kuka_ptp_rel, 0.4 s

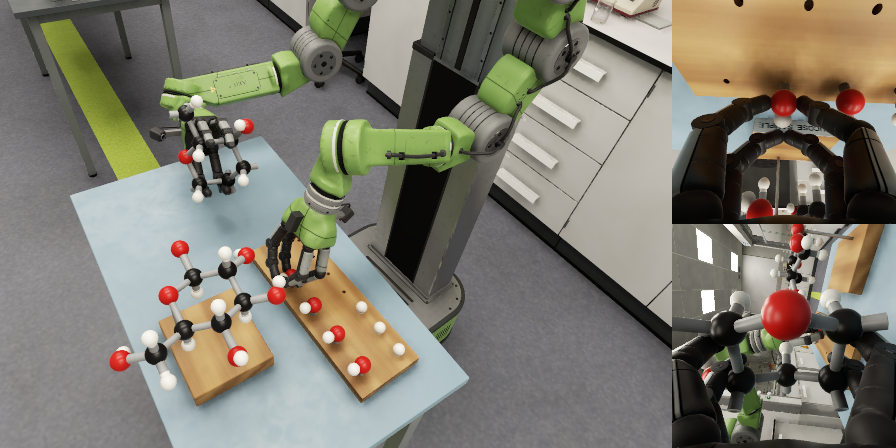R joints 14 3 10 73 129 -113 114, 508 -43 151, 20 98 4, 16 0 -99, 93, tips 17 -55 146, 18 53 145, -18 54 145, -18 -48 146. L joints -5 -26 47 89 147 102 63, 505 170 61, 42 0 -91, 0 100 0, 21, tips 19 18 147, 18 -19 147, -18 -6 143, -18 7 143. Torso joints 733. Base. Camera 781 573 716, -47 -50 -73, -78 62 8

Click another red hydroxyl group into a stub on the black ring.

R: PTP_REL {A1 -1.90, A2 5.04, A3 -2.13, A4 -2.27, A5 -4.13, A6 3.01, A7 -32.84}
R: GRIP(77.2)
L: PTP_REL {A1 -2.01, A2 -3.20, A3 5.04, A4 4.28, A5 -4.28, A6 7.64, A7 -1.95}
L: GRIP(6.7)
